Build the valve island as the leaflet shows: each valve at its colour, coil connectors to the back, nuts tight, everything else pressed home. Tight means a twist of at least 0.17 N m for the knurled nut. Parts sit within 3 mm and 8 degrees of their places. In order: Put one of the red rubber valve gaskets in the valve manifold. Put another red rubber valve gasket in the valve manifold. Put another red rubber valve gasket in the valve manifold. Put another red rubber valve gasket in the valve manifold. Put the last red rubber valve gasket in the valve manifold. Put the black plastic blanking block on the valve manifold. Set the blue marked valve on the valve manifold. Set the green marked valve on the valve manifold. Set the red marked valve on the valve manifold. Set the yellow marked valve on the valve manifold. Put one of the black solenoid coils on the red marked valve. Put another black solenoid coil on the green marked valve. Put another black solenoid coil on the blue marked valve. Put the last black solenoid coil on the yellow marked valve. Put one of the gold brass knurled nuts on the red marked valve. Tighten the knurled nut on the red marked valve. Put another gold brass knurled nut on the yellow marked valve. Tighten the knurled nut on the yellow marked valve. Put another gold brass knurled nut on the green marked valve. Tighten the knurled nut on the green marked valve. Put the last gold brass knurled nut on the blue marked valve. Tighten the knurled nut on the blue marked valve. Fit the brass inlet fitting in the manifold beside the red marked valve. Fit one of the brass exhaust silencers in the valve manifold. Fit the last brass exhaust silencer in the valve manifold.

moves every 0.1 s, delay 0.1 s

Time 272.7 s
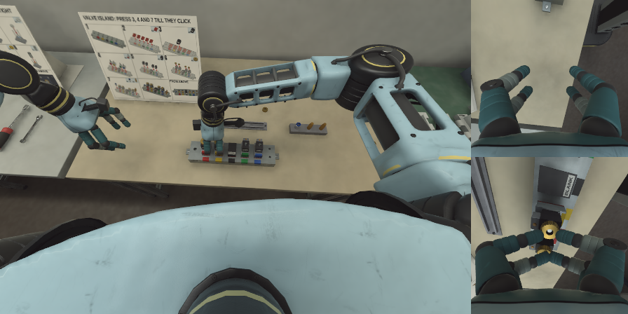C567 R481620316485599501495500400014t519486608i519515608m481506608r481494608e565555313 L414602313522598502506500400058t519537631i519463631m481464631r481537631e373547241

R505502510500563501500
R505502508500551501500
R505502505500537500500
R504502503500522500500
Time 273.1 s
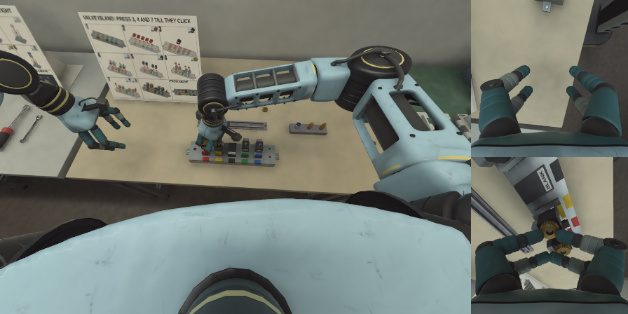C567 R482620319487599508444500417014t519486608i519515608m481506608r481494608e565556313 L414602313522598502506500400058t519537631i519463631m481464631r481537631e373547241

hold
hold
hold
hold
